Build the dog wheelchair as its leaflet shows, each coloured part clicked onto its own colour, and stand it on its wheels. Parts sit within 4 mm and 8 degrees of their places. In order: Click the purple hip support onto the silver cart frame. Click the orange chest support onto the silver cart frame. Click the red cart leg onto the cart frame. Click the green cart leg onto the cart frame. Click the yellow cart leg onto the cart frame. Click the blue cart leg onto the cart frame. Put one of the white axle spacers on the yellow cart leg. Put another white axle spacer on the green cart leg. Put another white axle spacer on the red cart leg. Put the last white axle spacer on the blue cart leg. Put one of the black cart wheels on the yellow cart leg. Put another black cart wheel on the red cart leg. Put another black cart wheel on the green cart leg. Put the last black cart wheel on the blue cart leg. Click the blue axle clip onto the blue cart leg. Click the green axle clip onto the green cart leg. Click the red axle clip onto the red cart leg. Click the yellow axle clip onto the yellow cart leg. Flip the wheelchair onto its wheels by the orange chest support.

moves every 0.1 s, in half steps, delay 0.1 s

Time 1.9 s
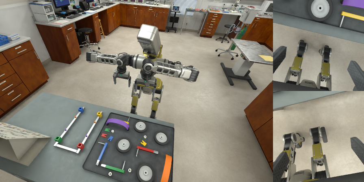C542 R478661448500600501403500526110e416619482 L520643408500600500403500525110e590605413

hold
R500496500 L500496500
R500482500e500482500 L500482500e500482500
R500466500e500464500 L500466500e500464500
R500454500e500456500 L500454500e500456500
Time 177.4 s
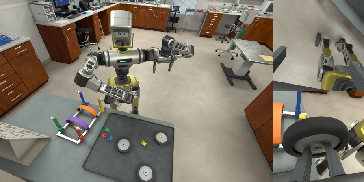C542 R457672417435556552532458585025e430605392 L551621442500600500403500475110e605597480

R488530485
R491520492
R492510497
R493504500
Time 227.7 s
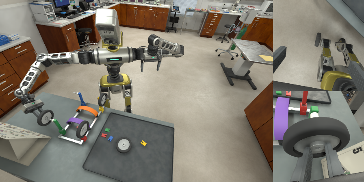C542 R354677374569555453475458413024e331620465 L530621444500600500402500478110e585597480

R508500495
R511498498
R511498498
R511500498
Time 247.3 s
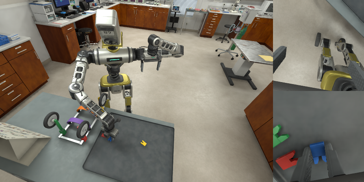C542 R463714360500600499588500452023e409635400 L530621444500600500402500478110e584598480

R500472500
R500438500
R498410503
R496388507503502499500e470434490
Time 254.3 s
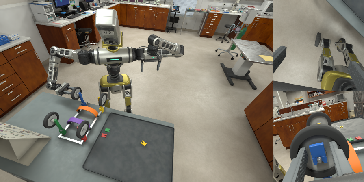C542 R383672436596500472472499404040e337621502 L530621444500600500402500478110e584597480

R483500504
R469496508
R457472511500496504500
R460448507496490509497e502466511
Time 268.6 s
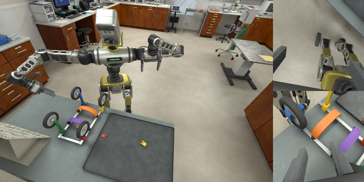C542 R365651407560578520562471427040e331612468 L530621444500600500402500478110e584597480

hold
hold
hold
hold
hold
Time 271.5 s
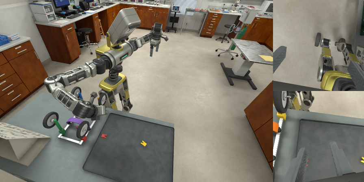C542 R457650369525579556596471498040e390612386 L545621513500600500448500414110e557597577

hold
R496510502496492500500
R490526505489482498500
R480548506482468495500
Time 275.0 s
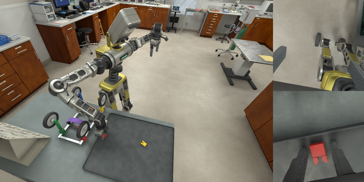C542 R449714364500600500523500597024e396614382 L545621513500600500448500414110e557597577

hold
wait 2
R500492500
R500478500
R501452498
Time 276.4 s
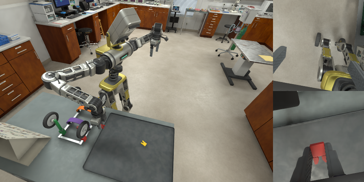C542 R449679364500600500523500597023e384609392 L545621513500600500448500414110e557597577

hold
R500500500
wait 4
R500502500
hold
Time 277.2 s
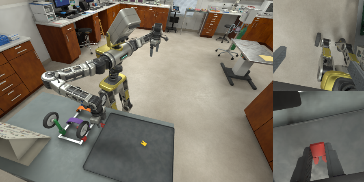C542 R449678364500600500523500597023e384609392 L545621513500600500448500414110e557597577

hold
hold
B500500504
B500500517
B500500535
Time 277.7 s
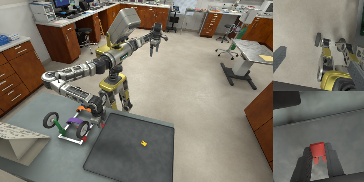C542 R452679364500600500521500598023e386609391 L545621515500600500450500413110e555597579

R503500499 L501500503 B500500551
B500500560
R502500501 B500500562
B500500557
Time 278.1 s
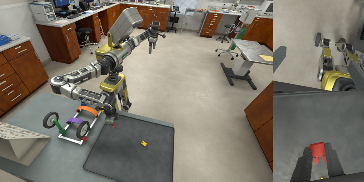C542 R475679365500600500504500600023e406609380 L540621530500600500465500406110e540597595

B500500547
R498500499498500499500 B500500531
B501500513
R497500498 L499500497 B505500501
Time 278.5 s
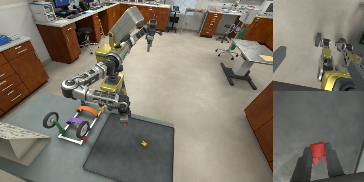C542 R488678368500600500494500600023e417609376 L536621538500600500475500403110e530597603

R498500499 B514500498
B525500499
B535500500
B543500500
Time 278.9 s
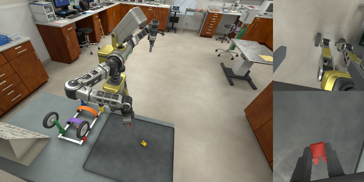C542 R496678365500600500494500600023e426609373 L546621535500600500475500403110e540597600

B550500500
B557500500
B562500500
B566500500
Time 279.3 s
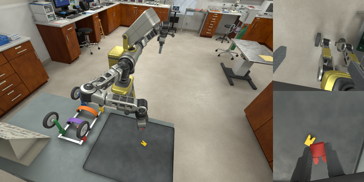C542 R520678359500600500494500600023e449609367 L569621529500600500475500403110e563597594

B567500499
B567500499
B566500500
B563500500
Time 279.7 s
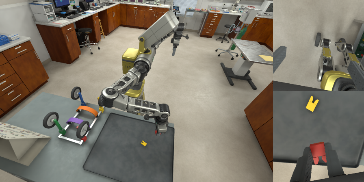C542 R548678351500600500494500600023e478609360 L598621521500600500475500403110e592597586

B558500500
B552500499
B546500499
B538500500
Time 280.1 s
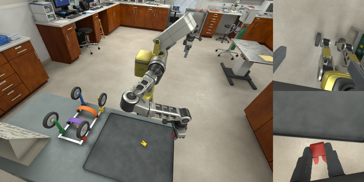C542 R571679345500600500495500600023e500609354 L621621515500600500474500403110e615597580

B528500500
B518500500
B508500500
B501500492
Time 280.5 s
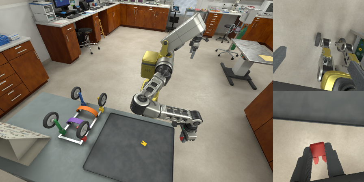C542 R580679343500600500495500600023e509609352 L630621513500600500474500403110e623597578

B499500477
B500500460
R498502499 L502500497 B500500447
B500500440
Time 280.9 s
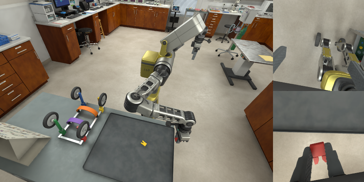C542 R565679340500600500505500600023e496609357 L633621504500600500464500407110e634597569

B501500441
B501500449
B500500463
B500500482
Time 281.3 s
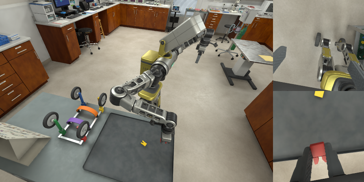C542 R544679340500600500521500598023e479609367 L637621490500600500450500413110e648597555

R502498501
L501500503
R503500499
hold
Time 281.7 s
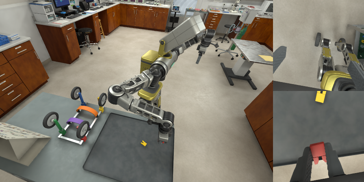C542 R544678340500600500521500598023e478609367 L637621490500600500450500414110e649597554

hold
hold
R482498502502500508500
R456494505504500517500
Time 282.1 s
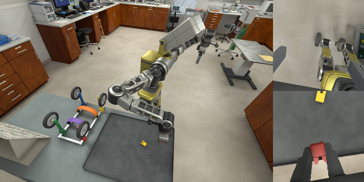C542 R543678340498600500521500598023e478609367 L637621490500600500450500414110e648597554

R418490509508502529500
R385486512511502543500
R365482513512502551500e482478524
R357480515515502555500e486480522
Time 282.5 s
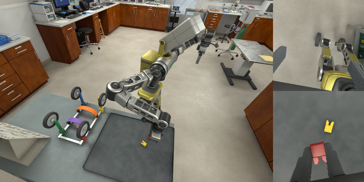C542 R520676342470595507522500597023e475605371 L637621490500600500450500414110e648597554

R353480517514502556500e491466521
R353478517514502556500e506438513
R354476516515502557500e516434505
R355476514514502556500e524442496
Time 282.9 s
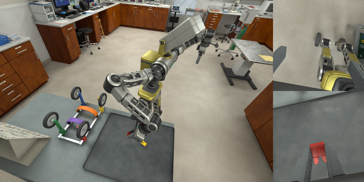C542 R488671346435574518525498597023e475594375 L637621490500600500450500414110e648597554

R355478514514502556500e528454490
R357478515514502556500e528472482
R360478514514500556500e521496478
R361480513515500555500
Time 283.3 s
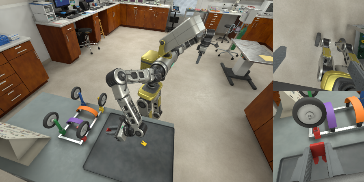C542 R457666349411538525527499596023e480588372 L637621490500600500450500414110e648597554

R368486513514502552500
R383492512512502548500
R416502508509500534500
R450508504504498519500
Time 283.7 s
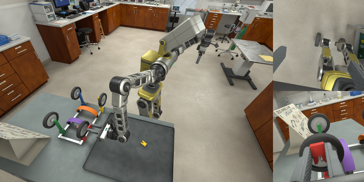C542 R433664352404504529529500596023e486595363 L637621490500600500450500414110e648597554

R478508500502498508500
hold
hold
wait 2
R495508504
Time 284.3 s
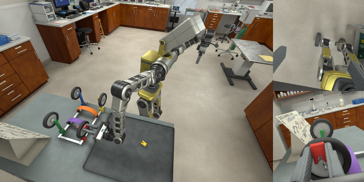C542 R430665352404500528528500596023e486597362 L637621490500600500450500414110e648597554

R490514508
R490516508
R493516507
R495516504
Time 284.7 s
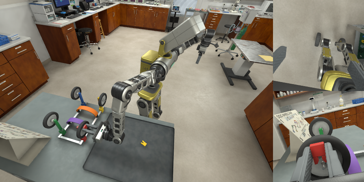C542 R428668353404500528528500596023e487600361 L637621490500600500450500414110e648597554

R494512501
R497508501500502500500
R499508502
R500508500
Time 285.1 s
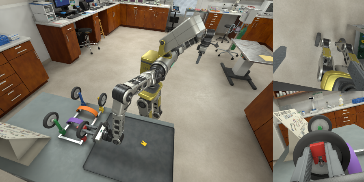C542 R427670354404500528528500596023e488602360 L637621490500600500450500414110e648597554

R500508500
R500508500
R500510500
hold
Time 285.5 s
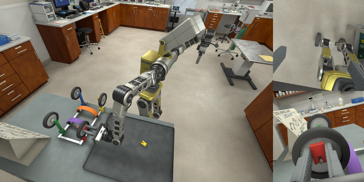C542 R427671354404499528528501596023e488603359 L638621490500600500450500414110e648597554

hold
hold
R500502500
R499494502
R496492502
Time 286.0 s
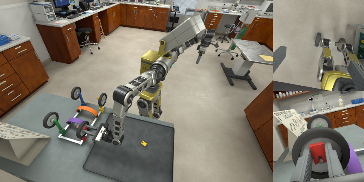C542 R427671354404500528528500596023e488602359 L637621490500600500450500414110e648597554

R494494501
R494498501
R494500501
hold
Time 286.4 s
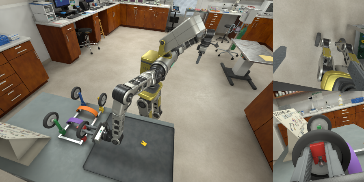C542 R426670354404500528528500596023e488602360 L637621490500600500450500414110e649597554

hold
hold
R503500499
hold
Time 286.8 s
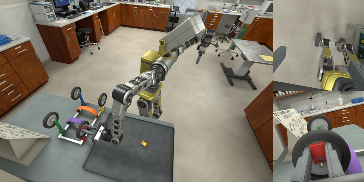C542 R426670354404500528528500596023e488602360 L637621490500600500450500414110e649597554

R503502499
R503504499
R501506498
R500506500
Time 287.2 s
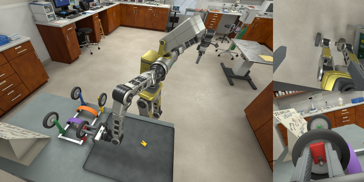C542 R427671354404500528528500596023e488602359 L637621490500600500450500414110e649597554

R499506502
R500506500
R500506500
hold
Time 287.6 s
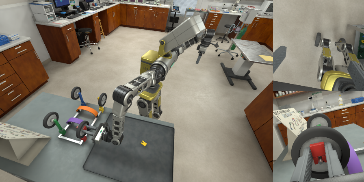C542 R427672354404500528528500596023e488603359 L637621490500600500450500414110e648597554

hold
hold
R500506500
R500514500
R500514500
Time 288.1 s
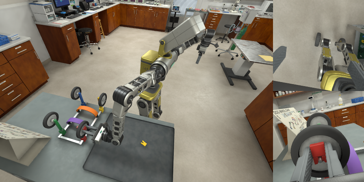C542 R426672354404499528528500596023e489605358 L637621490500600500450500414110e648597554

R500516500
R500516500
hold
R500510500
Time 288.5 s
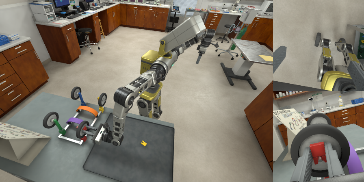C542 R427673354404498528528501596023e489605358 L638621490500600500450500414110e648597554

R500504500
R500498500e490494508
R500492500
hold
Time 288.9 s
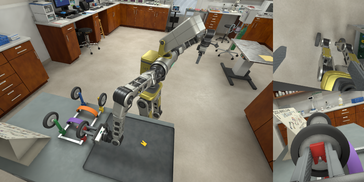C542 R426673354404500528528501596023e487604359 L637621490500600500450500414110e649597554

R500492500
hold
hold
R502500501
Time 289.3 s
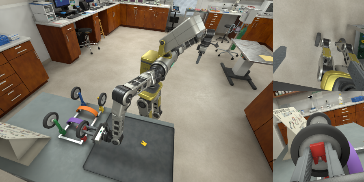C542 R426672354404501528528500596023e487603360 L637621490500600500450500414110e649597554

R502504501
R500504500
R499502502502500501517
hold
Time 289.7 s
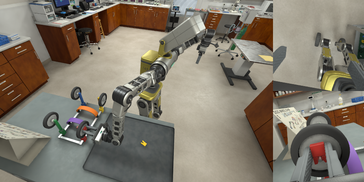C542 R427673354404500528528501596023e488604359 L637621490500600500450500414110e648597554

hold
hold
R504502498
R518500495
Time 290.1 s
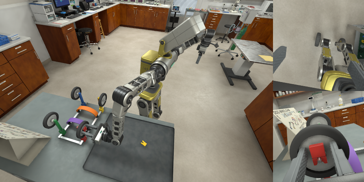C542 R427673354404500528528500596040e488604359 L637621490500600500450500414110e648597554

R535500489501498498500
R556502476512494493500
R570504465526488486500
R572508458543480478500
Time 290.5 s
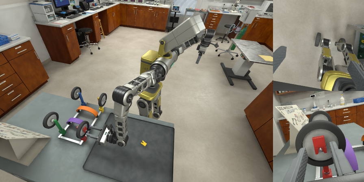C542 R438673349403503524523489597040e488603359 L637621490500600500450500414110e649597554

R566514457553474473500
R562522459559470471500
R562528464560470470500
R564532470560470470500e495498504
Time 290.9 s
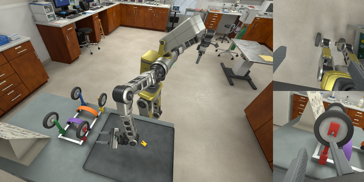C542 R452677340402518507496447585040e488601359 L637621490500600500450500414110e648597554

R568534475560470470500
R570536481560470470500
R574538486561470468500
R576538492561472468500
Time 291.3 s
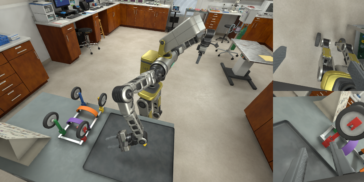C542 R468685336408540499465421549040e488601359 L637621490500600500450500414110e649597554

R578536498558472469500
R579534503558470469500
R580534509560470470500
R580530516560470470500
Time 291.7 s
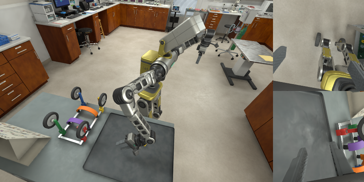C542 R485693336421561503439421502040e489604358 L637621490500600500450500414110e649597554

R581526522561470468500
R581522526561470468500
R580520530560470470500
R579514532560472470500
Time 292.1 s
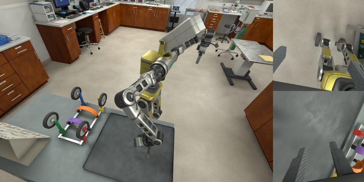C542 R505698343437575520428452450040e491608356 L637621490500600500450500414110e648597554

R577510535558472469500
R570508536554472471500
R562508533551474473500
R544508524538482482500
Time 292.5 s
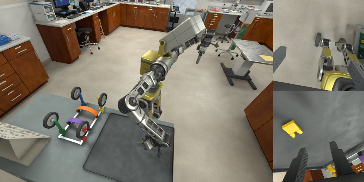C542 R519700349446576537433488427040e496614353 L637621490500600500450500414110e648597554

R526510515524488489500
R510508507510494495500
hold
R500500500
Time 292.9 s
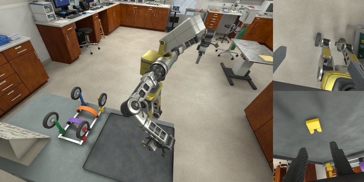C542 R522701351448574542437500422040e498617352 L637621490500600500450500414110e648597554

hold
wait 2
R500514500
R501530498
R501542498
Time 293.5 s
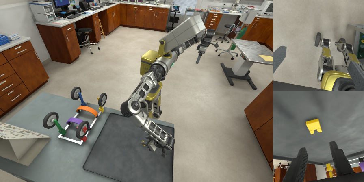C542 R522703351448574542437499423040e499619351 L637621490500600500450500414110e648597554

R501546498501500498500
R500538500
R500526500
R500514500
